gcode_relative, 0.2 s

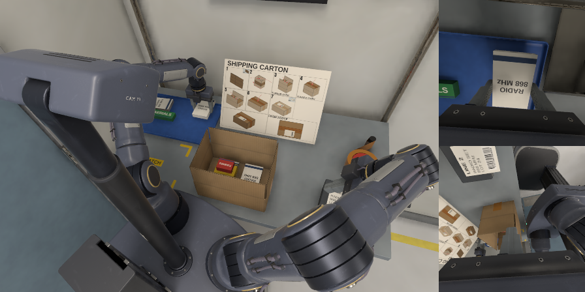R 332 -278 1151, -10 57 -82, -98 -17 0, 0. L 541 368 925, 0 0 -100, 31 -95 0, 71. Base. Camera -87 -313 1832, 43 43 -79, 60 -80 -10

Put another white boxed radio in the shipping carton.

T1 G91 G1 X-0.3 Y0.0 Z0.1
T2 G91 G1 X-20.9 Y-29.4 Z45.0 A0.0 B0.0 C0.0 S61.5
